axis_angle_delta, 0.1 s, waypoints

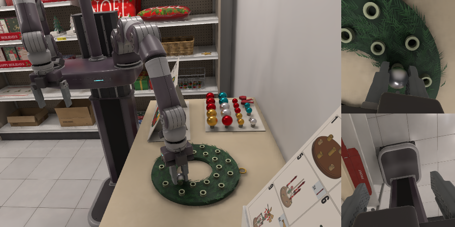R 349 -29 262, 0 0 -100, 0 -100 0, 94. L 506 429 42, 6 3 -100, 42 -91 0, 28. Base. Camera 1136 501 616, -88 -12 -46, -9 99 -8

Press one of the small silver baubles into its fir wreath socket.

right position: 0.0 0.0 0.0; rotation: 0.76 -0.65 -0.02 0.1
left position: 0.0 0.0 -0.2; rotation: 0.45 0.30 0.84 0.6; gripper: 4.2
base: 0.0 0.0 0.0
